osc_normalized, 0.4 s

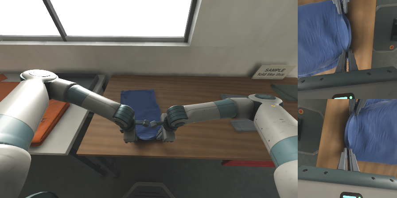R 424 -46 820, 10 22 -97, 99 9 12, 5. L 414 93 820, 10 -7 -99, -99 -12 -9, 7. Base. Head 2 46. Camera 135 3 1440, 69 2 -72, 4 -100 0

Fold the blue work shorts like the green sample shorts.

[0.035, -0.010, 0.188, 0.098, 0.033, 0.001, 0.99, 0.040, 0.017, 0.192, -0.087, 0.031, -0.001, 0.93, 0.000, 0.000, 0.000, 0.000, 0.000]
